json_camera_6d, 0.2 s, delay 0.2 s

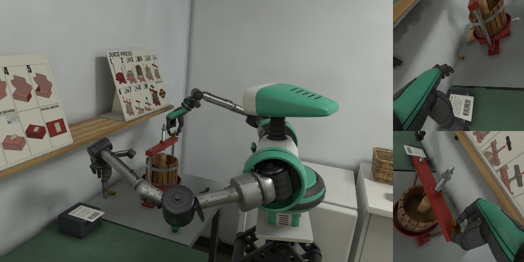R -111 12 1666, -7 95 30, -97 0 -23, 8, tips 14 31 124, 15 63 125, 7 45 63, -10 43 56, -22 42 51. L -333 210 1257, -7 95 30, 21 31 -93, 96, tips 15 31 112, 21 -124 112, 4 -125 113, -13 -125 109, -30 -121 89. Base. Camera 775, 7 -96 -28
{"right": {"position": [-0.111, 0.012, 1.666], "rotation": [0.219, 0.313, -0.924, -0.973, -0.002, -0.231], "gripper": 0.008, "thumb": [0.014, 0.031, 0.124], "index": [0.015, 0.063, 0.125], "middle": [0.007, 0.045, 0.063], "ring": [-0.010, 0.043, 0.056], "little": [-0.022, 0.042, 0.051]}, "left": {"position": [-0.333, 0.210, 1.257], "rotation": [0.974, 0.002, 0.226, 0.214, 0.305, -0.928], "gripper": 0.096, "thumb": [0.015, 0.031, 0.112], "index": [0.021, -0.124, 0.112], "middle": [0.004, -0.125, 0.113], "ring": [-0.013, -0.125, 0.109], "little": [-0.030, -0.121, 0.089]}, "base": [0.000, 0.000, 0.000]}

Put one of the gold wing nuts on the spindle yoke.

{"right": {"position": [-0.109, 0.003, 1.670], "rotation": [0.212, 0.295, -0.932, -0.975, -0.002, -0.223], "gripper": 0.019, "thumb": [0.014, 0.020, 0.124], "index": [0.015, 0.073, 0.125], "middle": [0.007, 0.044, 0.067], "ring": [-0.010, 0.042, 0.057], "little": [-0.022, 0.041, 0.053]}, "left": {"position": [-0.333, 0.210, 1.257], "rotation": [0.974, 0.002, 0.226, 0.214, 0.305, -0.928], "gripper": 0.096, "thumb": [0.015, 0.032, 0.112], "index": [0.021, -0.124, 0.112], "middle": [0.004, -0.125, 0.114], "ring": [-0.012, -0.125, 0.109], "little": [-0.030, -0.120, 0.089]}, "base": [0.000, 0.000, 0.000]}
